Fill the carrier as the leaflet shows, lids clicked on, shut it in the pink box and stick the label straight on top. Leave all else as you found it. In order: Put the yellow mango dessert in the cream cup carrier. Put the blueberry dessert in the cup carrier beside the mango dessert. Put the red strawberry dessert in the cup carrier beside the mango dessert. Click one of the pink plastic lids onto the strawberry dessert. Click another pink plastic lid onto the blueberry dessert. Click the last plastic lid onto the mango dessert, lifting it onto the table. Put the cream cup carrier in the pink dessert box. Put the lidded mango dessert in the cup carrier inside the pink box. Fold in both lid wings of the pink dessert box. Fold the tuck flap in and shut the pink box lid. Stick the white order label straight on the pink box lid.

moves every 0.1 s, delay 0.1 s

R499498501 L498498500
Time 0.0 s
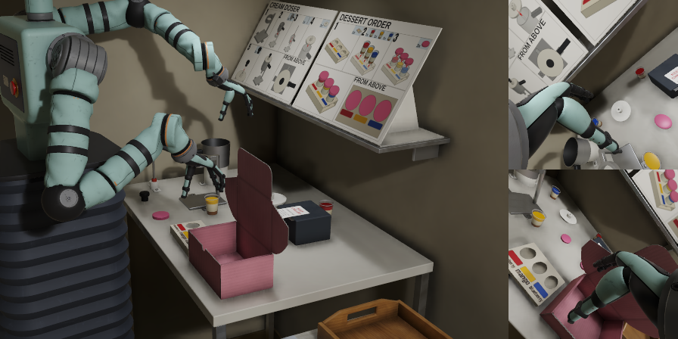C519 R470645626500600500583500555081t513490603i518589604m503590605e401628565 L489615700500600500417500445081t513510603i518411604m503411605e415546733

R499496514500495500500t500506501i500494501m500494500
R498493534500487500500t500511501i500489501m500488500
R497492546500483500500t500508501i500488501m500488500 L499499501
R494494548500481500500t500505500i500496500m500495500
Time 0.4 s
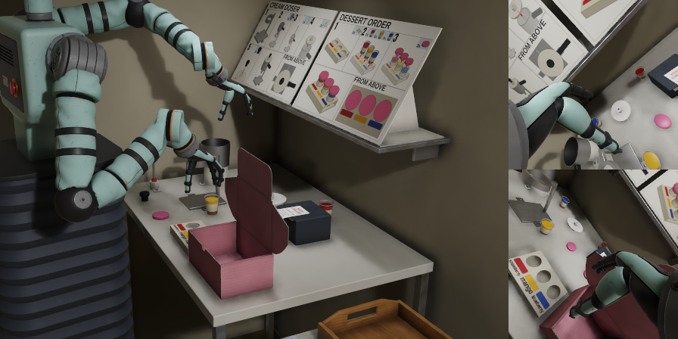C519 R469644639500600500574500568068t513498605i518579606m503580605e411630571 L489615700500600500417500445081t513510603i518411604m503411605e415546733

R491496547500481500500t500505500i500497500m500496500
R489497546501481500500t500512501i500494501m500497500e525506526
R488497545501481500500t500502500i500499500m500498500e523505528
R487498545501481500500t500509500i500495500m500497500e524503528
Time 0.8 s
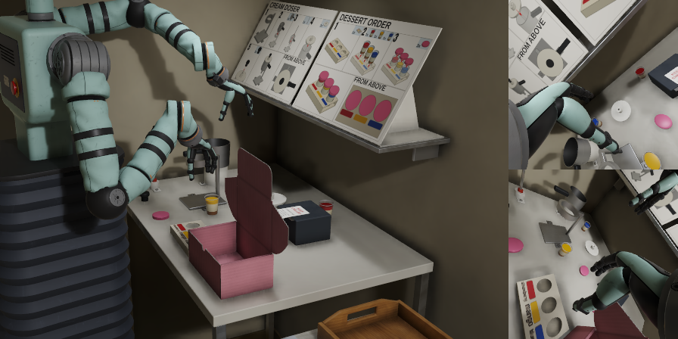C519 R465643659500600499551500586056t513506605i518574606m503576605e423633583 L489615700500600500417500445081t513510603i518411604m503411605e415546733

R490501546501481500500t501518498i500489499m500493499e524501530
R493505547500481501500t500501500i500500499m500499500e523499532
R499512547501483501500t500492499i500505499m500502500
R506521546501485500500t499487500i500508500
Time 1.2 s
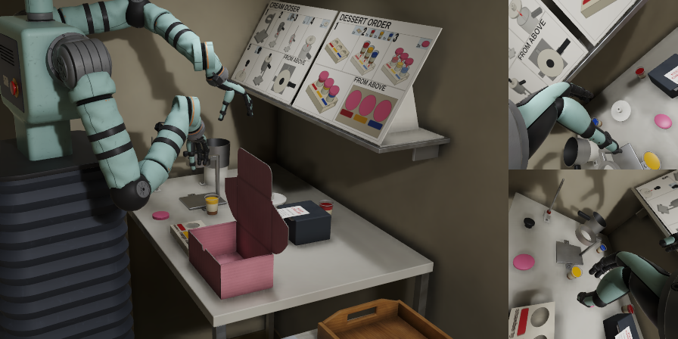C519 R463646680500600499525501597049t513511605i518572605m503573605e433633596 L489615700500600500417500445081t513510603i518411604m503411605e415546733

R512528542501487500500t500492500
R516531537501489500500m500501500
R514534528501492500500
R509536517501496499500
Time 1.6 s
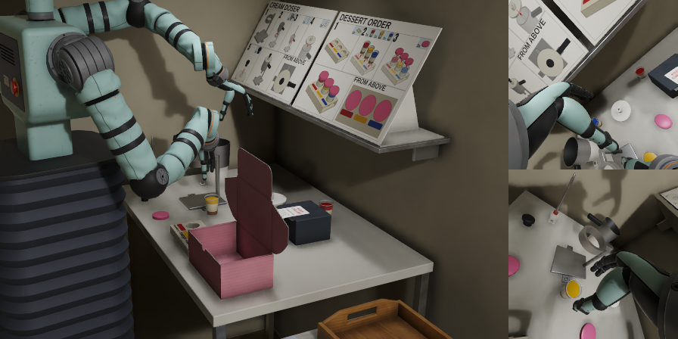C519 R469661696499600499508501600060t513503605i518575605m503575605e440630608 L489615700500600500417500445081t513510603i518411604m503411605e415545733

R504527508501498499500
hold
R499501500
hold
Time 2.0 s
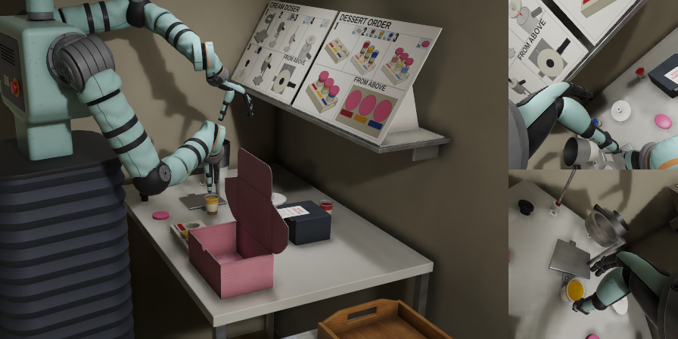C519 R470668698500600499506501600060t513503605i518575605m503575605e440630610 L489615700500600500417500445081t513510603i518411604m503411605e415545733

hold
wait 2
R498497501
hold
hold
